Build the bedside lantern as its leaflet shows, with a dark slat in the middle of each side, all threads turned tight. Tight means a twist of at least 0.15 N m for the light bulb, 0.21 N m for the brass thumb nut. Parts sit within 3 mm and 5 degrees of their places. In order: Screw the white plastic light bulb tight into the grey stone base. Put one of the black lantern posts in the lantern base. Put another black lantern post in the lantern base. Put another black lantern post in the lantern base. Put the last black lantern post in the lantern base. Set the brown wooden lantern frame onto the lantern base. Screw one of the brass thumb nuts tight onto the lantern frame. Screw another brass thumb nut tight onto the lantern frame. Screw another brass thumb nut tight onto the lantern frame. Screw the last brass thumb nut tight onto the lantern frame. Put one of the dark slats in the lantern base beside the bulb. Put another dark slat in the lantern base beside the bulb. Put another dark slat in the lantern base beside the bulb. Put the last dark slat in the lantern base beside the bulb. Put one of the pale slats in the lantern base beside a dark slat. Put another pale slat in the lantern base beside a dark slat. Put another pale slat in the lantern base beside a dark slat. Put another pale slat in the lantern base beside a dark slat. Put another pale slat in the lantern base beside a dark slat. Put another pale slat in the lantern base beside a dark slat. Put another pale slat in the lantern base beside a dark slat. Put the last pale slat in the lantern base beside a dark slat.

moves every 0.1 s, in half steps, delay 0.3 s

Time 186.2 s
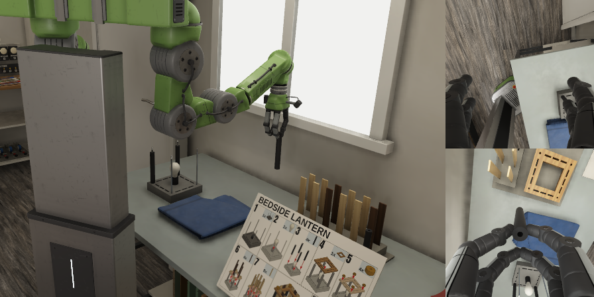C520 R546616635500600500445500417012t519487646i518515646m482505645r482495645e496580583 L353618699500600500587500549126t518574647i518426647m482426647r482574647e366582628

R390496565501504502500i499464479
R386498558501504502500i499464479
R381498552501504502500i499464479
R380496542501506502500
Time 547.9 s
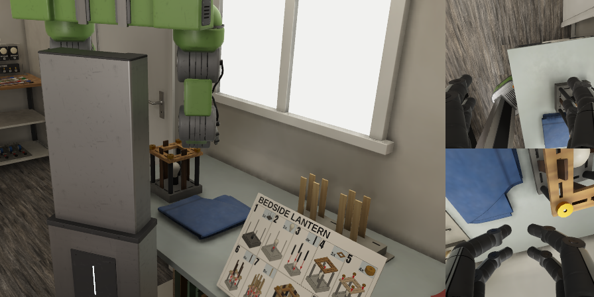C520 R492638664523597511463498593022t518482646i518519646m482518646r482481646e479604585 L362617690501600500585500553126t518574647i518426647m482426647r482574647e378582620

R619506445499548498500
R621506444499550498500
R618508441499550498500
R617506439499548498500
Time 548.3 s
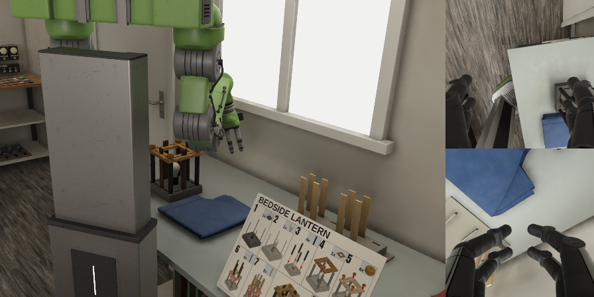C520 R521639651525597501502499600022t518482646i518519646m482518646r482481646e488604580 L362617691501600500585500553126t518574647i518426647m482426647r482574647e378582620

R615504438499548498500
R614504436499548498500
R613506435499546498500
R612506433499546498500
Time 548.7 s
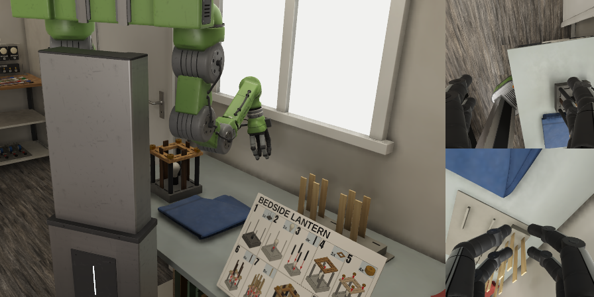C520 R543640640524597492534500594022t518482646i518519646m482518646r482481646e494605579 L362617691501600500585500553126t518574647i518426647m482426647r482574647e378582620

R606504436499544498500
R592506442500538497500
R563514459500526497500
R534522479499514498500
